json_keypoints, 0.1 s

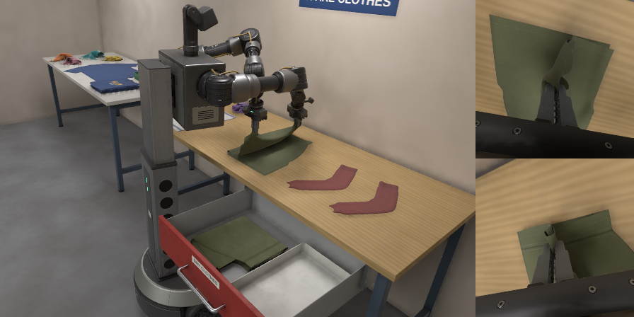R 678 33 274, 30 27 -92, 20 -96 -22, 5. L 338 -90 324, 3 0 -100, -21 98 -1, 4. Base. Camera -493 -1484 968, 42 79 -44, 89 -45 4
{"right": {"points": [642.8, 0.8, 383.5, 675.9, 45.1, 276.4, 680.9, 21.2, 270.9]}, "left": {"points": [334.6, -89.8, 444.1, 335.2, -78.4, 324.1, 340.3, -101.6, 324.2]}, "base": [0.0, 0.0, 0.000]}

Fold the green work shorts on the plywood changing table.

{"right": {"points": [645.1, -7.1, 373.4, 678.9, 35.0, 265.8, 682.9, 15.9, 261.4]}, "left": {"points": [337.2, -104.1, 426.5, 338.1, -100.8, 306.1, 342.3, -120.3, 307.3]}}
